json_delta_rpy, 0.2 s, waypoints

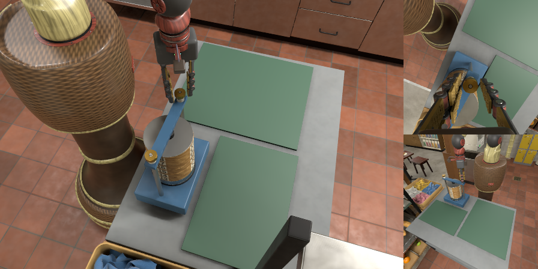R 347 -292 304, 0 0 -100, 100 5 0, 38. Base. Camera 329 -854 959, 7 54 -84, 99 -14 0

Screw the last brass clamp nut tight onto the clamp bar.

{"arm": {"position": {"x": 0.4, "y": -0.1, "z": 0.3}, "rotation": {"roll": 0.1, "pitch": 0.0, "yaw": 29.0}, "grip": 0.00}, "base": {"forward": 0.2, "left": 0.1, "turn_left": 0.0}}
